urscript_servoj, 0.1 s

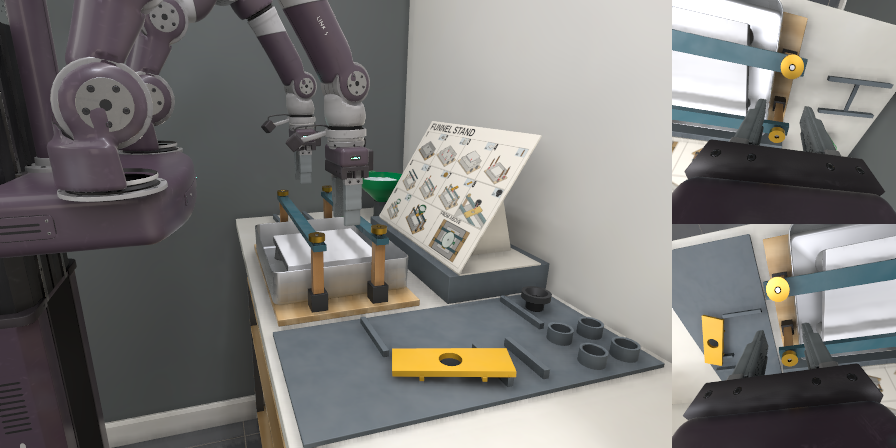R joints -16 17 30 101 -1 32 14, 412 -89 194, 1 0 -100, -4 100 0, 49. L joints 15 18 27 104 0 31 -13, 408 281 194, 0 1 -100, -2 100 0, 49. Torso joints 789. Base. Camera 192 -804 406, 26 92 -30, 96 -27 -1
servoj([-0.2787, 0.2985, 0.5204, 1.7552, -0.0100, 0.5568, 0.2462]) # right
rq_move(122) # right
servoj([0.2564, 0.3146, 0.4711, 1.8084, -0.0072, 0.5397, -0.2313]) # left
rq_move(122) # left
set_torso([0.789])
set_base([0.000, 0.000, 0.0000])

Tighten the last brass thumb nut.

servoj([-0.2689, 0.3266, 0.5048, 1.7191, -0.0019, 0.5804, -0.2415]) # right
servoj([0.2486, 0.3437, 0.4574, 1.7674, -0.0104, 0.5694, 0.2589]) # left
